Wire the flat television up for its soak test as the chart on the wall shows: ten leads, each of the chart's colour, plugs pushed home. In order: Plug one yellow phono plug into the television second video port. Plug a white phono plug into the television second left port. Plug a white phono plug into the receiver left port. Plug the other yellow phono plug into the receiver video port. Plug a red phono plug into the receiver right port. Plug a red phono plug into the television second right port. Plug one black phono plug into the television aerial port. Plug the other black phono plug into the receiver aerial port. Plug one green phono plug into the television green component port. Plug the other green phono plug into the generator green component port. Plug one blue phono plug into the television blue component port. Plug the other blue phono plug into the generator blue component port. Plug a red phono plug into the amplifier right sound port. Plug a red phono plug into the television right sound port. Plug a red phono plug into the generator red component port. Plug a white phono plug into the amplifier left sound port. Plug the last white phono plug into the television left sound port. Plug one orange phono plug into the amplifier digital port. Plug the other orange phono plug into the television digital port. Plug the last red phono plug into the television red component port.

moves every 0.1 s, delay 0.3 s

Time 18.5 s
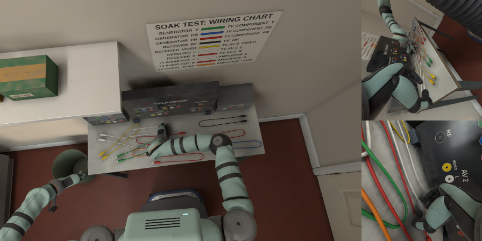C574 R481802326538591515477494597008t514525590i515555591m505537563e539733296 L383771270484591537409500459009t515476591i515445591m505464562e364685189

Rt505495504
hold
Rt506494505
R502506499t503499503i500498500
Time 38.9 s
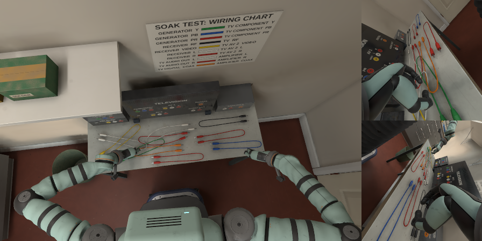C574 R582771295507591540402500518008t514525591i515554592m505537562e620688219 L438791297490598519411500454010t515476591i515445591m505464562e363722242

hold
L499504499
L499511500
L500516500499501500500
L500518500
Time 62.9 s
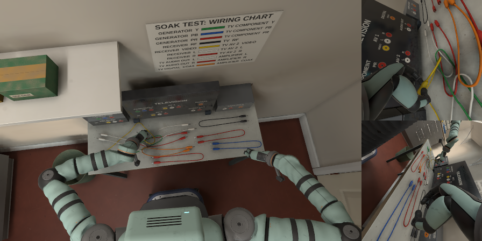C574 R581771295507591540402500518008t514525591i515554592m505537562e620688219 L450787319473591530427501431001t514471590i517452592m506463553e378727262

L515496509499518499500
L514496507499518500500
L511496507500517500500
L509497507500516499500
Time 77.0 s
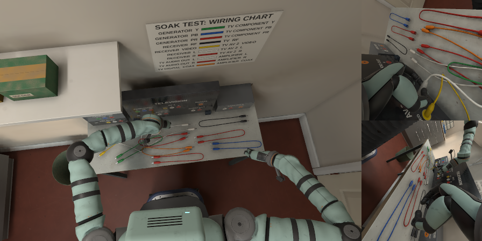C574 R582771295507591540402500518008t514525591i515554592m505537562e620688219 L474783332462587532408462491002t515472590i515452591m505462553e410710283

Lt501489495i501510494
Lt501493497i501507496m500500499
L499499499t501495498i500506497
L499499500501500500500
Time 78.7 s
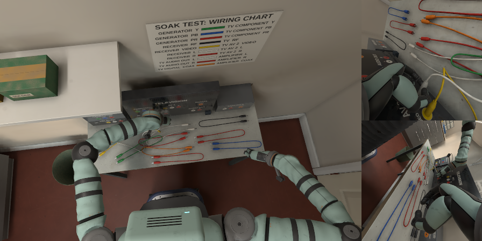C574 R581771295507591540402500518008t514525591i515554592m505537562e620688219 L473786337462586533408463491002t515472590i516452592m505462552e412713284

Lt500493497i501506497
Lt500492496i501507496
Lt500491496i501508496
L498498500t501487494i502511493m500500501
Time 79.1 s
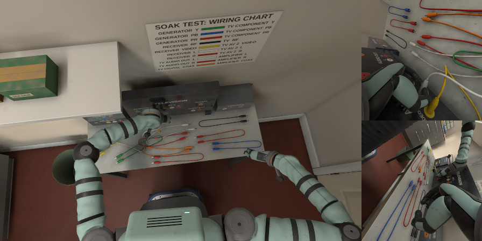C574 R582770295507591540402500518008t514525591i515554592m505537562e620688219 L473786339462586533408463491002t516472590i516452591m505462552e413714284

L498498501t502481489i504516488
L497498502501501501500t502479487i505519486
L497498503t502478486i505520485
L497498504500501500500
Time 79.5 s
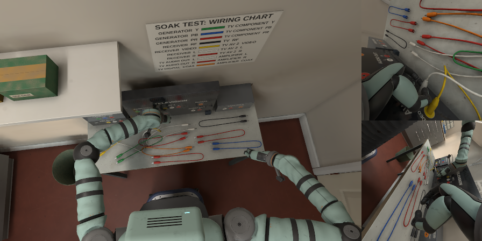C574 R582771295507591540402500518008t514525591i515554592m505537562e620688219 L473786339462586533408463491002t516472590i515452591m505462552e413714284

L496498504500502500500
L496497504
L496497505501501500500
L496498506
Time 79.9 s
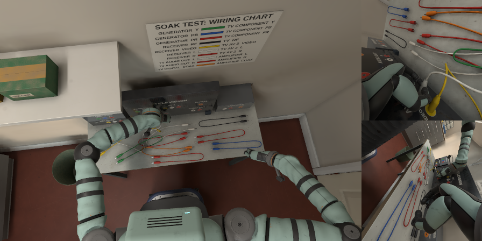C574 R582771295507591540402500518008t514525591i515554592m505537562e620688219 L473786340462586534408462492001t516471590i515452591m505462553e413714284

L496498507501501500500
L497497508
L496497509
L496497508501501500500
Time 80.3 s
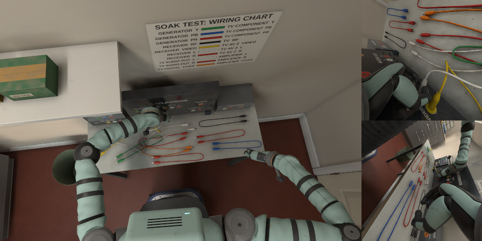C574 R582770295507591540402500518008t514525591i515554592m505537562e620688219 L472786341463586535408462495000t517470590i515452592m505462553e413715284

L497497506
hold
hold
L497497503t499485491i503517489
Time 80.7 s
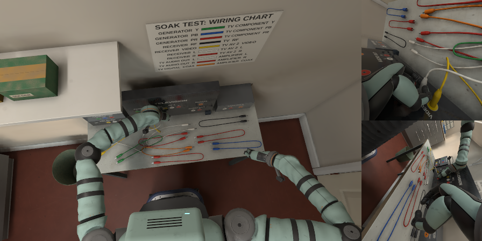C574 R582770295507591540402500518008t514525591i515554592m505537562e620688219 L472786343463586537408462497000t519469589i515452592m505462553e414715284

L498497501t499495498i501506497
L498498500t500501500i499500500
L498497500t500501500i500499500
L501490499t500502500i500498500e502492501
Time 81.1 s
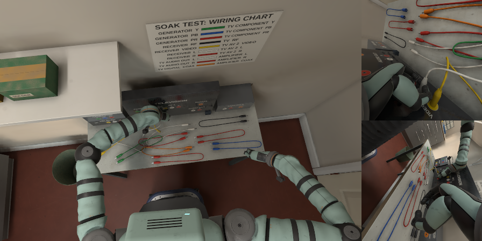C574 R582770295507591540402500518008t514525591i515554592m505537562e620688219 L472786343464585537408462497000t519469589i516452592m505462553e413716284

L504483494500499500500t499500500i501501500
L503482485500497499500t500503500i500498499
L498486479501493498500t498503500i499496499m500501504
L489491483503489497500t497503501m500501506
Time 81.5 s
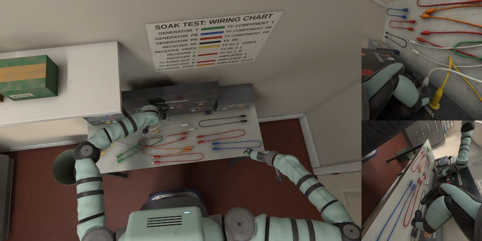C574 R581771296507591540402500518008t514525591i515554592m505537562e620688219 L472784343463585537408462496002t519471589i515450592m505462553e413713284

L481496490503486496500t496502501m500501506
L474500493503484496500t497502501m500500505
L467503492503484496500m500500504
L460505490504484496500
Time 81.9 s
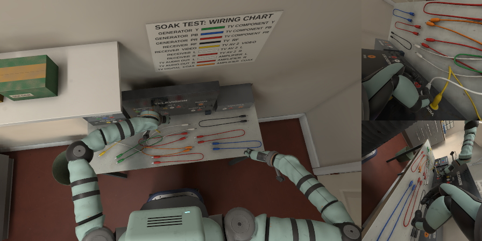C574 R582771295507591540402500518008t514525591i515554592m505537562e620688219 L471778336462585536408465486006t518474589i515447591m505463556e408707283

L455506488504484496500
L453506488503485496500
L452507488503485496500
L451507489503485496500e470503475
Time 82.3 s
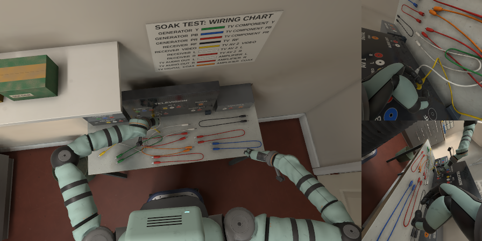C574 R581771295507591540402500518008t514525591i515554592m505537562e620688219 L457780333459586531412472462008t515475590i515446591m505464562e396707277

L451507489503485497500e472502474
L452506488503485497500e474504473
Re500498504 L452506488504485496500e476504471
L453506489504484496500
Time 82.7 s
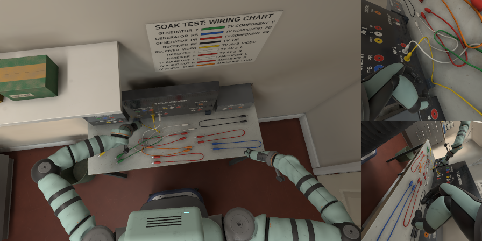C574 R581770295507591540402500518008t514525591i515554592m505537562e620688219 L436784328459588525422480441008t515476590i515446591m505464562e380708266

L455505489504484497500
L459505489504484497500
L464504491503484496500
L472503493503485496500
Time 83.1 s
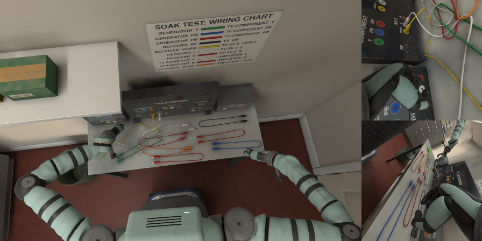C574 R581770295507591540402500518008t514525591i515554592m505537562e620687219 L414787323459589520437489423008t515476590i515446591m505464562e369710253

L477502494504486497500
L483500495503488498500
L489500496502492498500
L495499498501496499500
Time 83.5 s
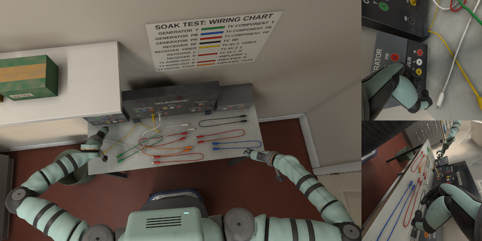C574 R581770295507591540402500518008t514525591i515554592m505537562e620687219 L399789319460591515457496410008t515476590i515446591m505464562e363711244

hold
hold
L500508500500499500500
L499517500500498500500
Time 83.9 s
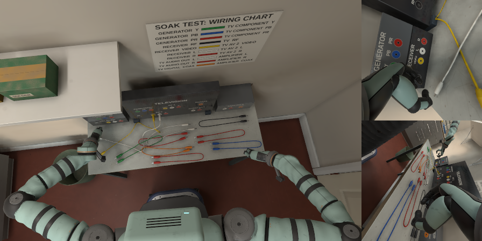C574 R581770295507591540402500518008t514525591i515554592m505537562e620687219 L393790318461591513469500405008t515476590i515446591m505464562e362712241

L499519499
L500519499500499500500e504511507
L501517499
L500513499
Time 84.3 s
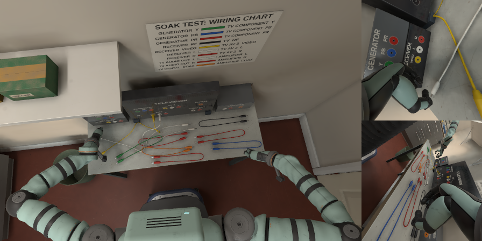C574 R581770295507591540402500518008t514525591i515554592m505537562e620687219 L393794318461591512471500404008t515476590i515446591m505464562e363715242

L500506499
hold
Lt500495501i500504501
hold
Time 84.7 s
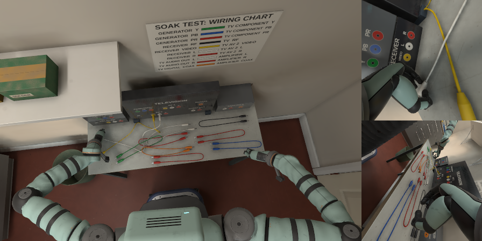C574 R581770295507591540402500518008t514525591i515554592m505537562e620687219 L393802318461591511472500404008t515475590i515446591m505464562e364719244

hold
L499502498i501505500
hold
Lt501504500i500501500
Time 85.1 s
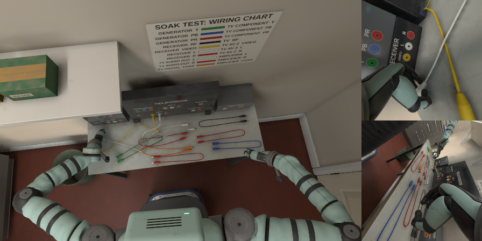C574 R581771295507591540402500518008t514525591i515554592m505537562e620687219 L393802318461591512472500404005t514473591i515447591m505464562e364719244

Lt501501499i500502499
Lt501497497i501505497m500500498
Lt501494497i501507497m500500497
Li501506498
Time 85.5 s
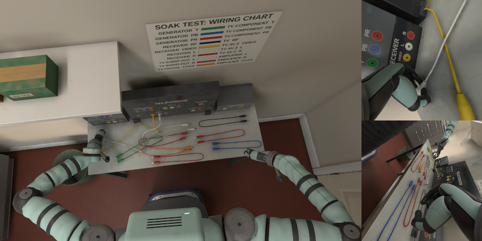C574 R582771295507591540402500518008t514525591i515554592m505537562e620687219 L393802318461591512472500404002t514471591i515449591m505464562e364719244

L499496498t501494498i501506499m500500497
L499488498t501494498m500500497
L500481499
L501480499t501497499i501503499m500500497
